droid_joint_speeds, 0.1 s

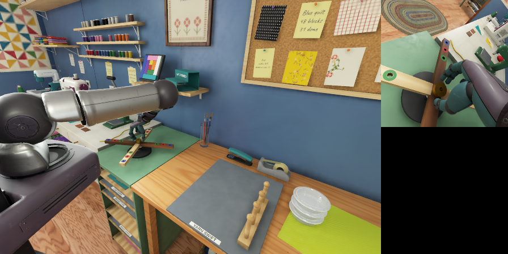R joints 37 88 66 72 -42 50 -74, 608 75 851, 1 -1 -100, 7 100 -1, 43, tips 15 18 125, 24 76 125, 6 76 126, -10 40 66, -21 39 60. Torso joints 769. Base. Camera -187 -437 1328, 89 22 -40, 25 -97 2

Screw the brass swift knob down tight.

[-0.81, 0.15, 0.02, -1.20, -0.10, 1.64, -1.89, 0.55, 0.000, 0.000, 0.000, 0.000, 0.000, 0.000, 0.000, 0.000, 0.000, 0.000, 0.000, 0.000, 0.000, 0.000, 0.000, 0.000, 0.000, 0.000, 0.00]
